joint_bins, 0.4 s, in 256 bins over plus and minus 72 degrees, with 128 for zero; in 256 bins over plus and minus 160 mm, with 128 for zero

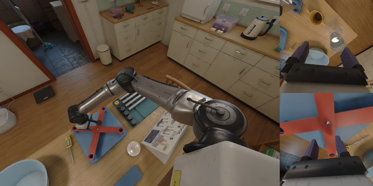R joints 72 27 -99 75 78 -69 30, 581 -158 121, 0 0 -100, -37 93 0, 50. L joints 66 75 -72 133 82 -90 58, 361 330 310, 0 0 -100, 0 100 0, 94. Torso joints 549. Base. Camera 188 -67 809, 22 -54 -81, -92 -38 0

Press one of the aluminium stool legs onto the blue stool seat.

131 149 125 142 129 131 107 136 128 128 128 128 128 128 128 255 128 128 128 128
